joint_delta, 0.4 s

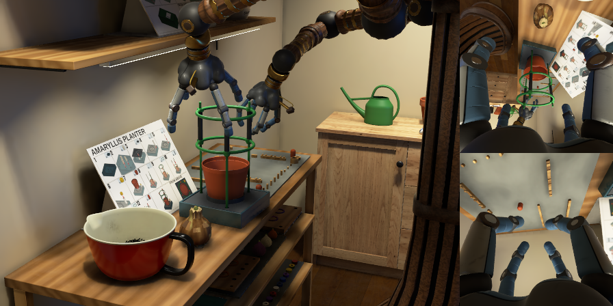R joints 27 80 -109 118 45 -85 58, 629 -9 218, 47 -5 -88, 68 66 32, 66, tips 0 -47 179, 38 0 180, 0 38 179, -37 0 179. L joints 100 113 -107 113 130 -59 -121, 471 556 397, 13 -37 -92, 46 85 -28, 195, tips 0 110 179, 110 0 179, 0 -110 179, -110 0 179. Torso joints 493. Base. Camera -415 1949 775, 48 -83 -29, -86 -50 0

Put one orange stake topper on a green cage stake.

R536462418438362571513472t500516499i488500499m500488499r511500499 L500500499500499500500500t500499501i500500500m500500500r500500500 T501 B500500500
